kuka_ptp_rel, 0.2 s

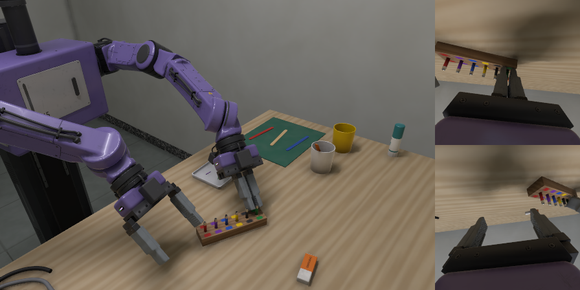R joints 124 27 40 87 61 40 -114, 715 -192 70, 74 0 -67, 0 100 0, 94. L joints 103 -7 38 33 -21 -39 3, 777 -11 39, 58 -34 -74, 51 86 0, 9. Torso joints 599. Camera 1020 -508 521, -47 72 -51, 85 53 -5

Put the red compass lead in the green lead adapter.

R: PTP_REL {A1 0.04, A2 0.02, A3 -0.01, A4 0.06, A5 -0.05, A6 0.01, A7 0.04}
L: PTP_REL {A1 1.17, A2 0.53, A3 -0.35, A4 2.03, A5 -0.23, A6 0.81, A7 0.46}
L: GRIP(9.4)
